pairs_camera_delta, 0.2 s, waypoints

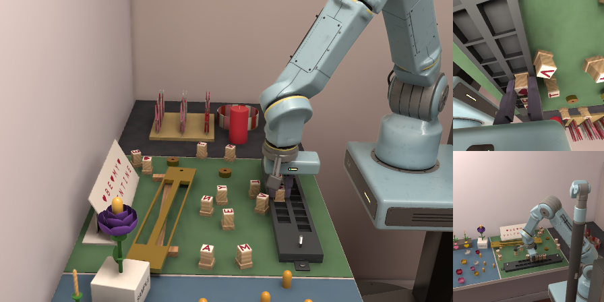R 99 81 1052, -5 84 54, -100 -3 -4, 18. Camera 540, 4 -91 -41

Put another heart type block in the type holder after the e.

grip=-7
